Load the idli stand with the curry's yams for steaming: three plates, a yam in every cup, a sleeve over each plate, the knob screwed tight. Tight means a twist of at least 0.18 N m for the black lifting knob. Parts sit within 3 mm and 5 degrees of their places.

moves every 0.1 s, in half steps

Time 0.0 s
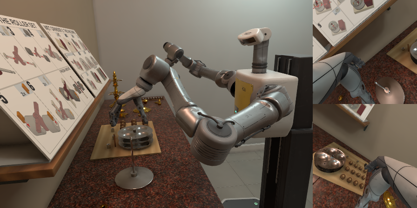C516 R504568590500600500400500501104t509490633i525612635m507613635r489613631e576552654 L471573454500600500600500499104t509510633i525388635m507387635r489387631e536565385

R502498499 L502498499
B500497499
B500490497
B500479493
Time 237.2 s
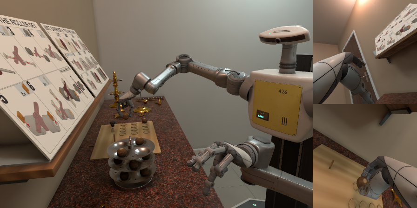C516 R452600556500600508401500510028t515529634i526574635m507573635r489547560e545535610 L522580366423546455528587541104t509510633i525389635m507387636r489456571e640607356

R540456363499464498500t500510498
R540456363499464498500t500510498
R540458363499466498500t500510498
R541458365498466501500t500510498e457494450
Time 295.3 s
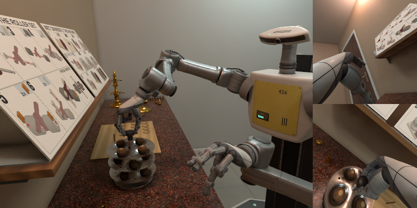C516 R470585457501600499400501494029t515529634i527574635m506573635r490544564e517524549 L523580366423546455528587541104t509510633i525389635m507387636r489456571e640607356

R502498499503610501500t501521494i497487497m500491497r500501497
R502498499503610501500t501519494i498489497m500492497e505496383
R502498499503598501500t500510498i499494499m500496499
R503498501503576501500t500501500i501500500m500499500r500499502
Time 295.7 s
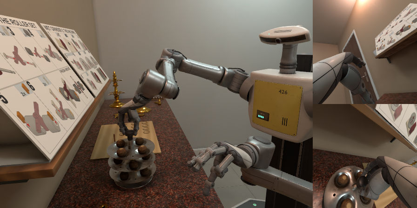C516 R470585456500600499420500561030t515528634i526574635m506573635r490545562e518523528 L523580365423546455528587542104t509510633i525389635m507387636r489456571e640607356

R503496501503550501500t500501500i500501500m500501500
Rt500500499i500501500
Ri500501500m500501500
R501498504500502500500t500499500i500501500m500501500
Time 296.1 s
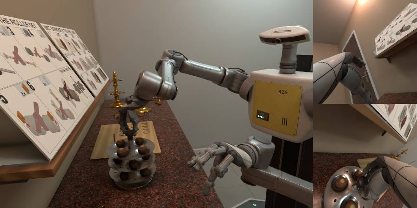C516 R470585456500600500431500572033t515526633i527576636m506575635r490544564e519524522 L523580365423546455528587542104t509510633i525389635m507387636r489456571e640607356

Rt500498500i500503500m500503500
Ri500502500m500502500
R501498502500488500500
R501498502500468500500i499500500r500500503
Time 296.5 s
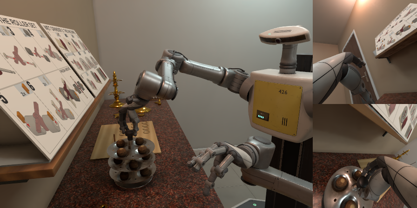C516 R470585456500600500427500569037t514524633i527578636m506577635r490544564e518524522 L523580365423546455528587542104t509510633i525389635m507387636r489456571e640607356

R501498504500442500500m500501500r500500505e494494552
R501498504498416501500t500499501r500500506
R501498504498398501500
R501500504497392499500r500500503e496510602
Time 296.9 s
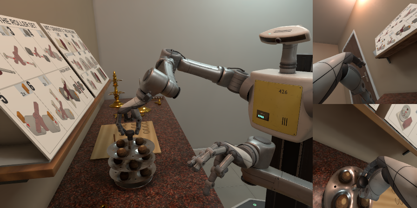C516 R470585456500600501401500515038t514523634i526578636m506578635r490544570e517523537 L523580365423546455528587541104t509510633i525389635m507387636r489456571e641607356

R500500504497390499500
R500498504497392499500
R501498504498392501500e502520574
R501496502498392501500
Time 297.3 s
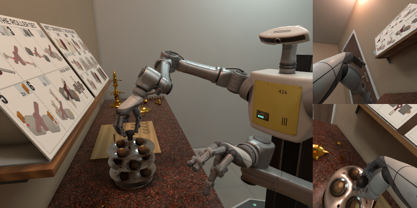C516 R470585456500600501418501443038t514523634i526578636m506578635r490543571e518526555 L523580366423546455528587541104t509510633i525389635m507387636r489456571e641607356

R499496503497394499500
R498498501497398499500
R500498500497406499500t501504500i500496500m500498500
R502498499497424499500t501506500i500494500m500496500
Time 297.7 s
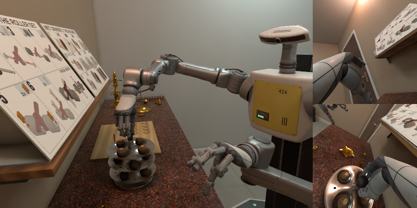C516 R469585457500600501467501406037t514524634i526577636m506577635r490543571e517530559 L523580366423546455528587541104t509510633i525389635m507387636r489456571e641607356

R502496499497454499500t501505500i500499500
R503496501497500499500t500502499i499498499m501500500
R503496503500542500500t501510497i499494498m500497499r500500498
R503498503500574500500t502519494i499489497m500493497r500500497
